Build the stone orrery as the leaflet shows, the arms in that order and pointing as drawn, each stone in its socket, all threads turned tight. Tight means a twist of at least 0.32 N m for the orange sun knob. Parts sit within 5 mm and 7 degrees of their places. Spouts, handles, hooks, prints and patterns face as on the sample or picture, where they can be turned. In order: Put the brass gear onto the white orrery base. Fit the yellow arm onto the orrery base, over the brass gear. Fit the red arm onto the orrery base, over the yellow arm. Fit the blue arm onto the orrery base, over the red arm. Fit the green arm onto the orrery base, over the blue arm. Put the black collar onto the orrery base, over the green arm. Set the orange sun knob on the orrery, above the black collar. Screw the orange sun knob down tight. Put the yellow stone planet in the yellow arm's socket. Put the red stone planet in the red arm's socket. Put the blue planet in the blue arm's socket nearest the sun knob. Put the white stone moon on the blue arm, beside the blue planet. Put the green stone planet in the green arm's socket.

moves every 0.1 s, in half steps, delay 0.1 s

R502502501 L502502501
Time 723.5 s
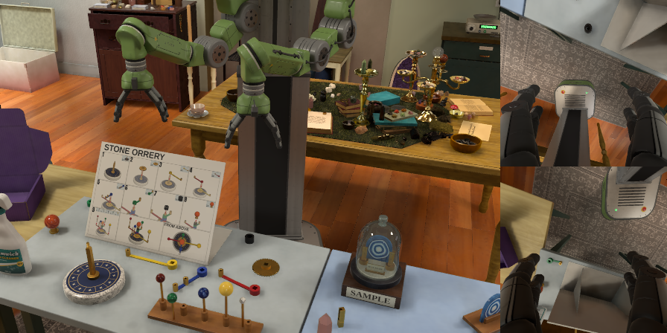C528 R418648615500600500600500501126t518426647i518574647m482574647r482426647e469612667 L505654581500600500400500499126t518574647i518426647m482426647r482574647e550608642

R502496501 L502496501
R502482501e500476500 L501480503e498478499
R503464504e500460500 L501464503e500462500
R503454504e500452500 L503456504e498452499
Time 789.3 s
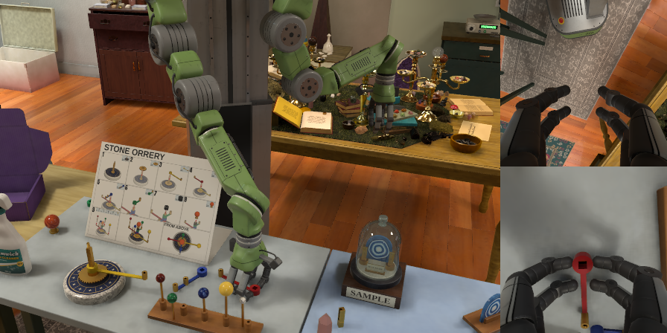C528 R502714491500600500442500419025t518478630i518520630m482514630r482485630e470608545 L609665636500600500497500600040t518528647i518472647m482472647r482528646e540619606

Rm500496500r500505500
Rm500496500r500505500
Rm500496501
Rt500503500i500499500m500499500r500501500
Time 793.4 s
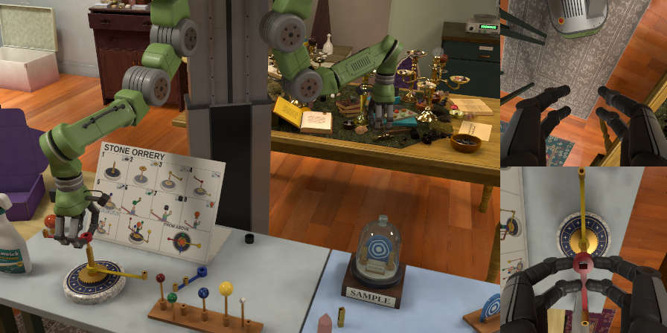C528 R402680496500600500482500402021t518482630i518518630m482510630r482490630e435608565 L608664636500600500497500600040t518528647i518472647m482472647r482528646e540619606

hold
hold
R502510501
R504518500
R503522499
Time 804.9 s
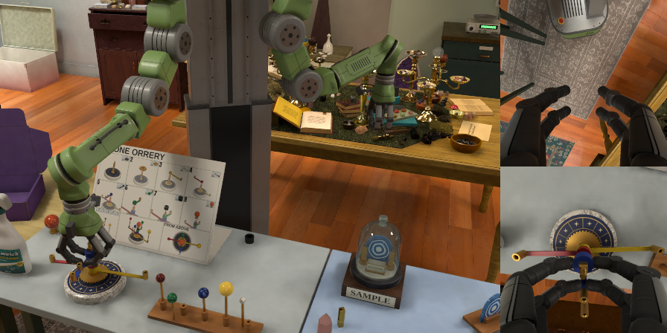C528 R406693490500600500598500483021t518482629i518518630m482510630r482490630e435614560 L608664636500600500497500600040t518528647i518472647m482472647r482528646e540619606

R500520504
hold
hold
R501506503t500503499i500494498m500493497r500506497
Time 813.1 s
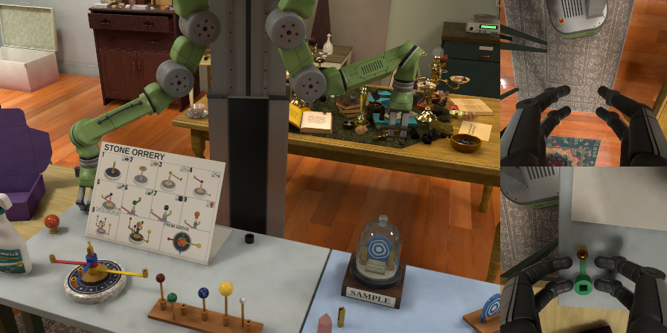C528 R382714588499600500478499402026t518479630i518521630m482521630r482479630e446619616 L619665620500600500525500597040t518528647i518472647m482472647r482528646e544619609

Rt500502500i500495500m500495500r500505500
Rt500503500i500495500m500501500r500499500
Rt500503500i500495500m500501500r500499500
Rt500504500i500495500
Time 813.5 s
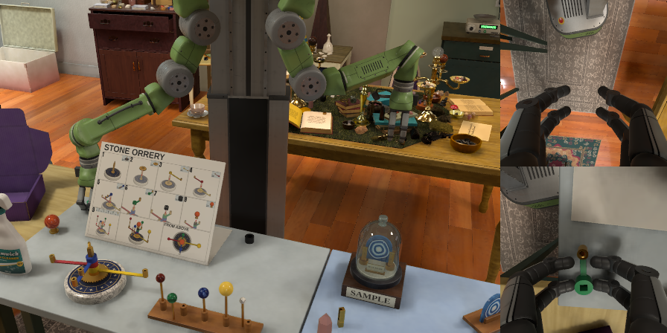C528 R382714588499600500478499402018t518482630i518515630m482519631r482480631e446619616 L619665620500600500525500597040t518528647i518472647m482472647r482528646e544619609

Ri500495500
Rt500503500i500495500
Rt500503500i500495500
Rt500503500i500495500
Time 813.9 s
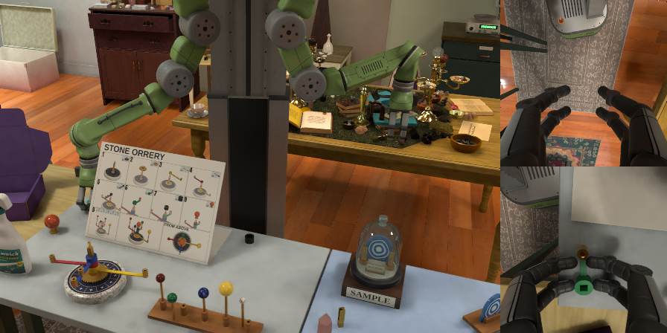C528 R382714588499600500478499402008t518486630i518510630m482520631r482480630e446619616 L619665620500600500525500597040t518528647i518472647m482472647r482528646e544619609

Rt500503500i500498500
Rt500498500
Rt500501499i500496498m500495498r500505498
Ri500495497m500494497r500506497
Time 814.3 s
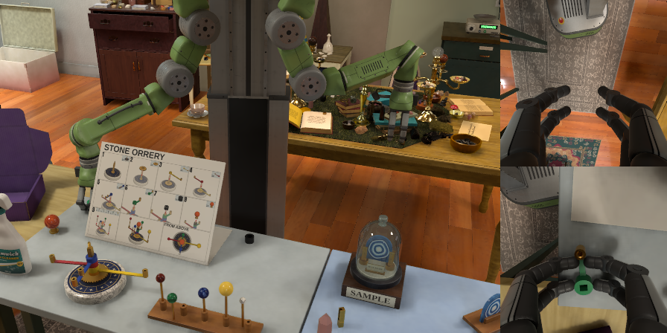C528 R382714588499600499478499402005t518487630i518508630m482520631r482479630e446619615 L619665620500600500525500597040t518528647i518472647m482472647r482528646e544619609

R499496502t500503499i500495497r500506498
R499486502i500494497m500494498r500506498
R498478499t500503498m500494498r500507498
R498474499t500504498i500492496m500493498r500508497
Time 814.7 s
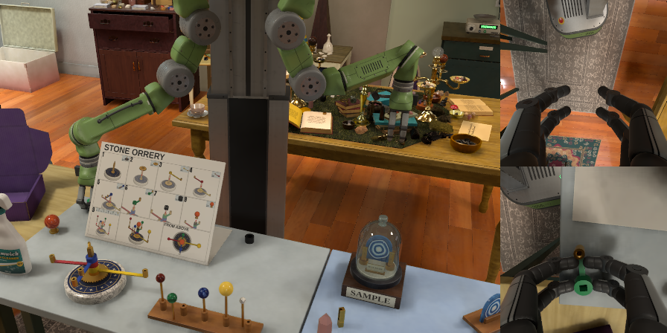C528 R382712588499600500478499402004t518487630i518507630m482518630r482480630e447618616 L619664620500600500525500597040t518528647i518472647m482472647r482528646e544619609

R500468500t500504497i500492495m500492497r500509496
R500464500t500505497i500491494m500492496
R500464500501498498500i500490493m500491495r500510495
R498460499t500506496i500489493m500490495r500511495
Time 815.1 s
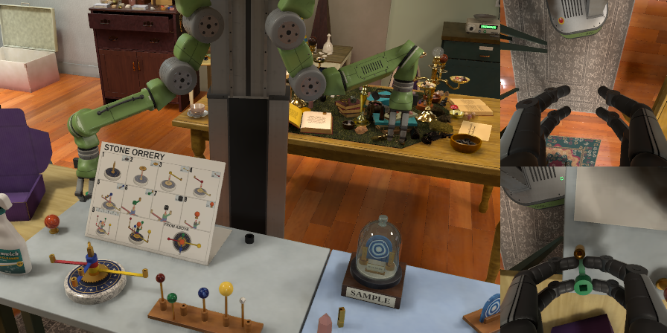C528 R382704588499600500479499402004t518487630i518507630m482518630r482481630e449617617 L619665620500600500525500597040t518528647i518472647m482472647r482528646e544619609

R498438499500496500500t500507496r500512495
R498414499500494500500i500488492m500490495
R497400501500494500500
R497394501501492498500
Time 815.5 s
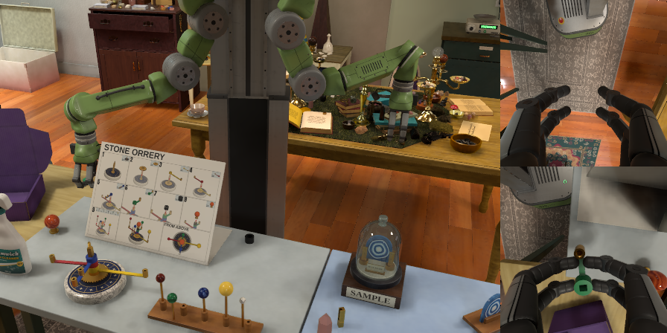C528 R382689588499600500482500402004t518487630i518507630m482517630r482481630e452612618 L619664620500600500525500597040t518528647i518472647m482472647r482528646e544619609

R496392500499486497500
R494394499499482497500
R490398493499470497500
R486410484497456496500e471478487
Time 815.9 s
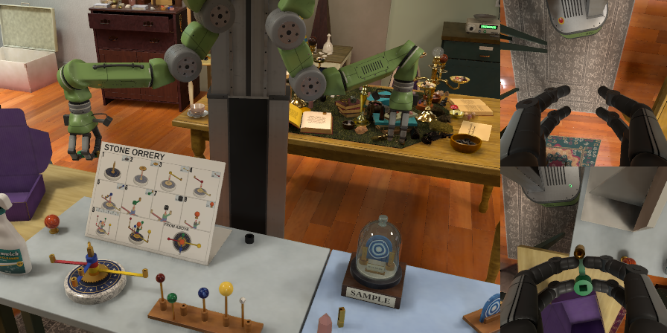C528 R381665587500600499493499400004t518487630i518507630m482517630r482481630e451605618 L619665620500600500525500597040t518528647i518472647m482472647r482528646e544619609

R483454462497444496500
R486498441497436496500
R494518416499438497500
R503520398498448499500
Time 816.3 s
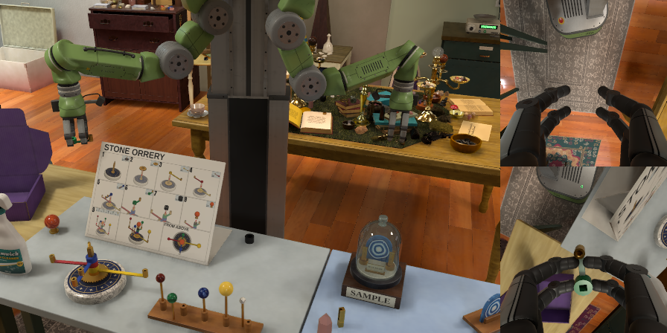C528 R378657578503600498536497407004t518487630i518507630m482517630r482481630e442606613 L619665620500600500525500597040t518528647i518472647m482472647r482528646e544619609

R513516392499458502500
R521512394498462504500
R527512395498466504500
R534516396499468502500
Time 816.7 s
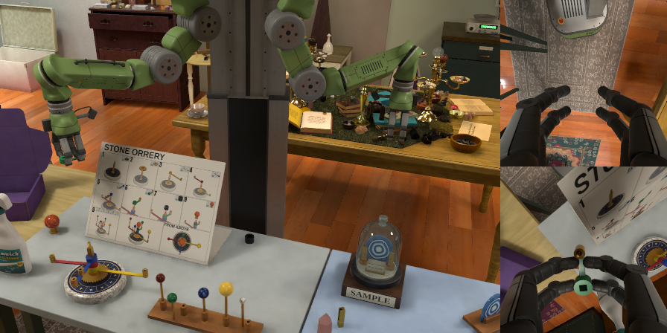C528 R381660554502600499564498423004t518487630i518507630m482517630r482481630e436607605 L618664619500600500525500597040t518528647i518472647m482472647r482528646e544619609

R537520398499468502500
R540522401499468502500
R543526403499468502500
R547530405499468502500
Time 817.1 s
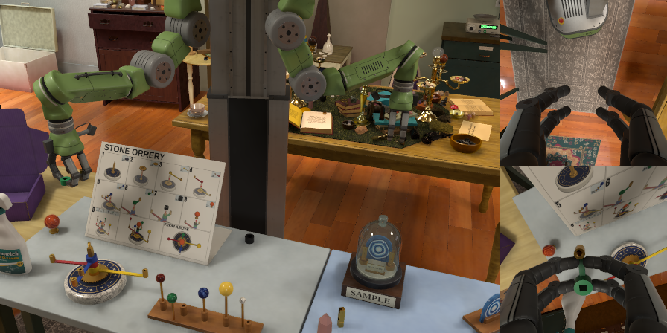C528 R389665532501600501581500441004t518487630i518507630m482517630r482481630e433606593 L619665619500600500525500597040t518528647i518472647m482472647r482528646e544619609

R549534409497468501500
R550536411498466499500
R551538418498466499500
R548538424497468501500
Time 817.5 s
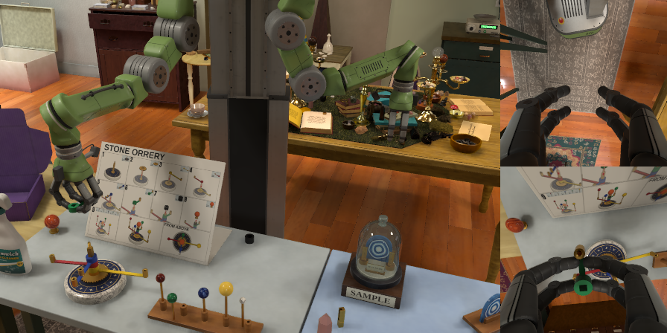C528 R400672512501600501593500463004t518487630i518507630m482517630r482481630e432605579 L619665619500600500525500597040t518528647i518472647m482472647r482528646e544619609

R540538440497472501500
R529534457497478501500
R515522479497488501500
hold
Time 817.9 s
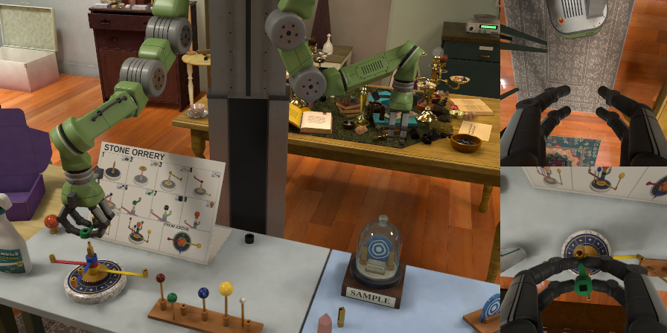C528 R408680500500600501598500482004t518487630i518507630m482517630r482481630e432604570 L619665619500600500525500597040t518528647i518472647m482472647r482528646e544619609

hold
hold
hold
Rt500507495m500491496
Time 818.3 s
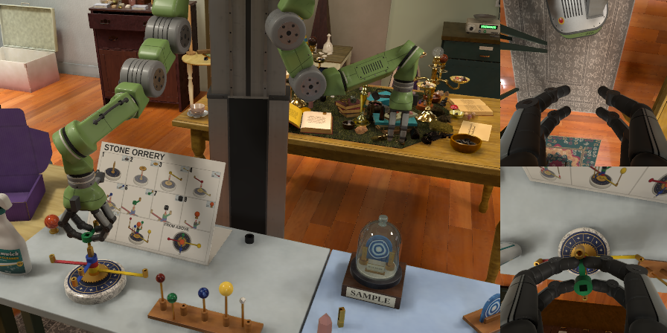C528 R408680500500600500598500482004t518487630i518507630m482517630r482481630e433604571 L619665620500600500525500597040t518528647i518472647m482472647r482528646e544619609

R500504500500502500500
R503510504498506499500
R503518504498508499500
R502522505
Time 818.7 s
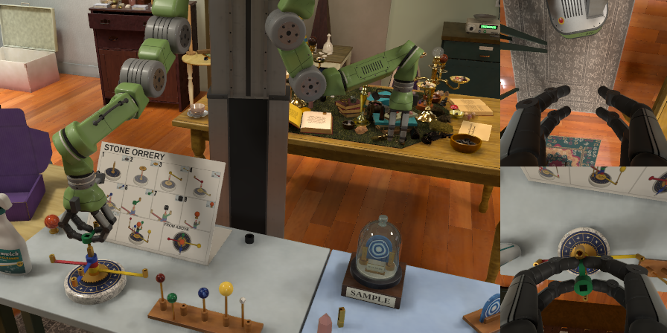C528 R408681500501600500598499479004t518487630i518507630m482518630r482481630e433605571 L619665619500600500525500597040t518528647i518472647m482472647r482528646e544619609

R501520503
R499520502
R500522500499500502500
R499526502
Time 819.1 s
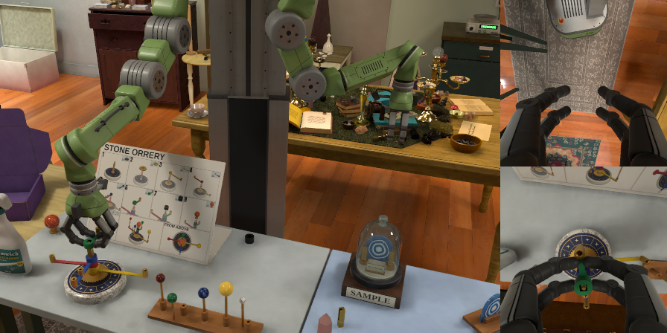C528 R408686500501600500598499478004t518487630i518507630m482518630r482481630e433606570 L619665619500600500525500597040t518528647i518472647m482472647r482528646e544619609

R500530504
R500528504
R500522504
R500512504
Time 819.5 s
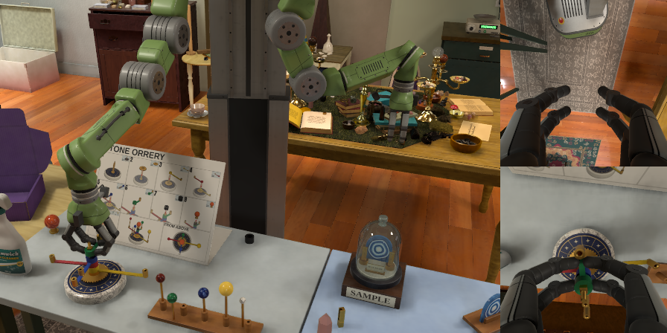C528 R408691499500600500598500478004t518487630i518507630m482518630r482481630e432606569 L619665619500600500525500597040t518528647i518472647m482472647r482528646e544619609

hold
hold
hold
Rt500504498i500493496m500495499r500506498
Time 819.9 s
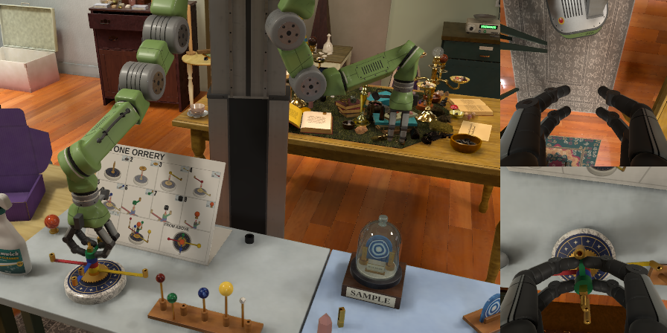C528 R408692499500600499598500478004t518487630i518507630m482518630r482481630e432606569 L619665619500600500525500597040t518528647i518472647m482472647r482528646e544619609

R500504504t500501500i500499500m500499500r500501500
Rt500499500i500501500m500501500r500499500
Rt500498500i500502500m500501500r500499500
Rt500497500i500503500m500502500r500498500
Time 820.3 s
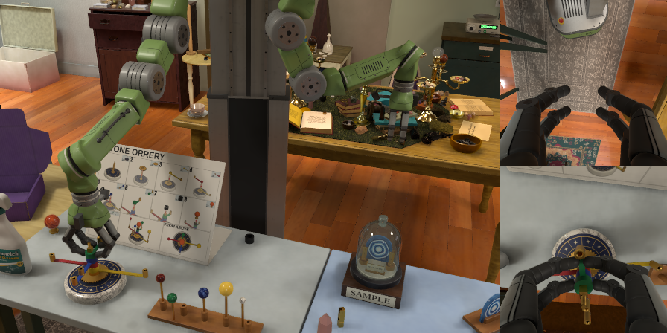C528 R408692500500600500598500478005t518487630i518508630m482519631r482480631e432606569 L619665619500600500525500597040t518528647i518472647m482472647r482528646e544619609

Rt500496500i500504500m500503500r500497500
Rt500491501i500513500m500509500r500491500
Rt500488500i500518500m500511500r500489500
Rm500507500r500493500
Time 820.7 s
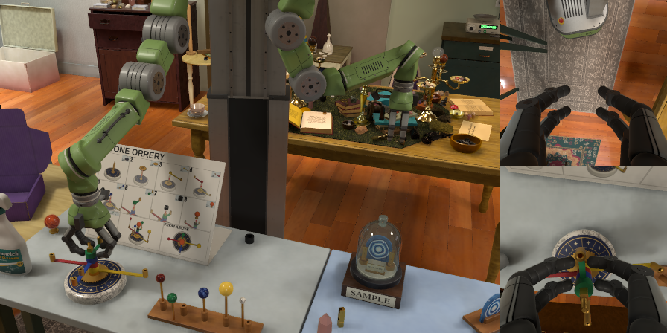C528 R408692500500600500598500478025t518478631i518519630m482526631r482472631e432606569 L619665619500600500525500597040t518528647i518472647m482472647r482528646e544619609

Rm500502500r500498500
Rt500498500m500498500r500503500
Rm500498500r500503500
hold
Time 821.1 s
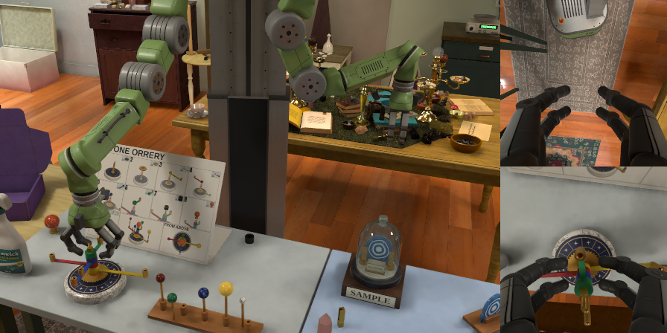C528 R408692500500600500598500478040t518472630i518528631m482528631r482472631e432606569 L619665619500600500525500597040t518528647i518472647m482472647r482528646e544619609

hold
R500494500
R500478500
R500464500
R499456502
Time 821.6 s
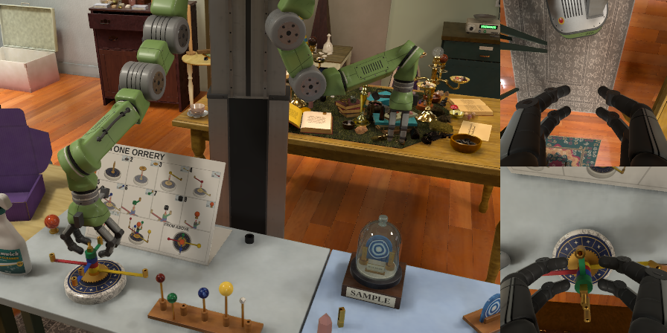C528 R408689500500600499598500478040t518472630i518528631m482528631r482472631e433606570 L619665619500600500525500597040t518528647i518472647m482472647r482528646e544619609

R499464502
R501482503
hold
hold
